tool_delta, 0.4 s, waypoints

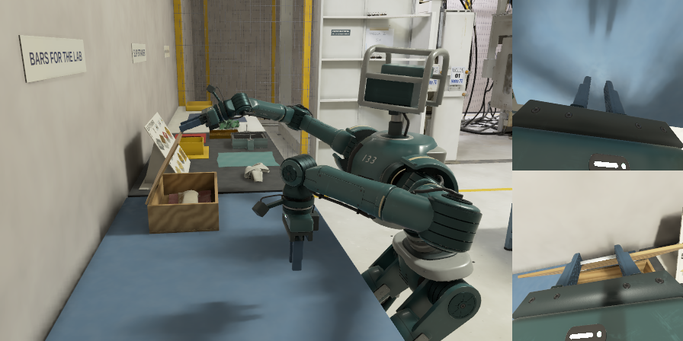R -246 252 1430, -93 34 -10, -10 0 99, 60. L 85 451 848, -1 100 0, -9 0 100, 26. Base. Camera 563, 0 28 96, 100 0 0

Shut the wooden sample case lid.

R433501463500488499490 L500500500 B500500500
